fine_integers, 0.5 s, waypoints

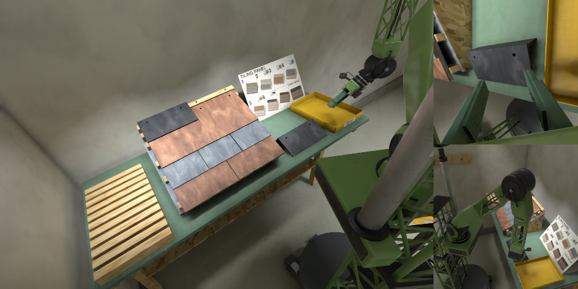R 556 -5 107, 4 68 -73, 62 -59 -52, 54. Camera -305 510 712, 75 6 -65, -5 -99 -15
55558,-470,10700,-22925,-7752,-3525,5378

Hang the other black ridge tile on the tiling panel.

55770,-448,4033,-23021,-7711,-3546,5378
